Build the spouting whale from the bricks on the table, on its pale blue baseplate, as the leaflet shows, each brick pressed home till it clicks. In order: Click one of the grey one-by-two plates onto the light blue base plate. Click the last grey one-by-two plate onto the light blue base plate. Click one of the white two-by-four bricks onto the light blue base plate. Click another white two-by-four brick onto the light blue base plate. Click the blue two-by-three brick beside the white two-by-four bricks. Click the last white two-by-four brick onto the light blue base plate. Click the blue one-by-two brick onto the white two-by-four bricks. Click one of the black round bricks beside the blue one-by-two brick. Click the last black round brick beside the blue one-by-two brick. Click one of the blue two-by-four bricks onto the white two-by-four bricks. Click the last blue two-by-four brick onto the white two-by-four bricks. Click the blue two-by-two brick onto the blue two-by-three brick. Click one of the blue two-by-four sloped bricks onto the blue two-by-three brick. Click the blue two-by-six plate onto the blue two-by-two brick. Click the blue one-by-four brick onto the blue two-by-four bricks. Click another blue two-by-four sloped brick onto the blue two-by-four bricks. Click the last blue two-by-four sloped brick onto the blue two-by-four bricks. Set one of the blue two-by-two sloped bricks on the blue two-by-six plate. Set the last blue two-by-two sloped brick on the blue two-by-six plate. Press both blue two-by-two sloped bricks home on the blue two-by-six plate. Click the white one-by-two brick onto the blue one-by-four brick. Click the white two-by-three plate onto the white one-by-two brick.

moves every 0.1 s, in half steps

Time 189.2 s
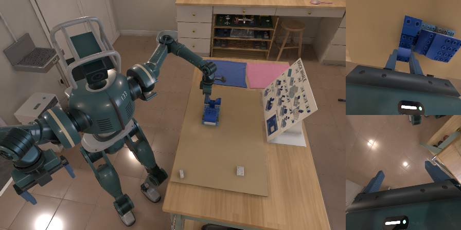C546 R402663331500600499574501567110e334631355 L539738504500600499478499402031e482670553

L500506500
hold
hold
L501502497
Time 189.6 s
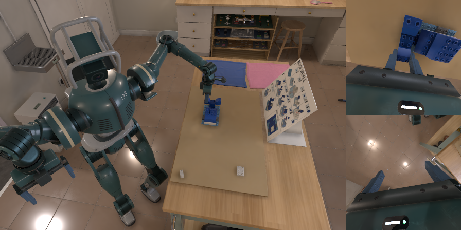C546 R402663331500600499574501567110e334631355 L538738504500600499478499402031e482670553

hold
hold
L502500499
hold
L500500500
hold
L499500498
hold
hold
L500500500
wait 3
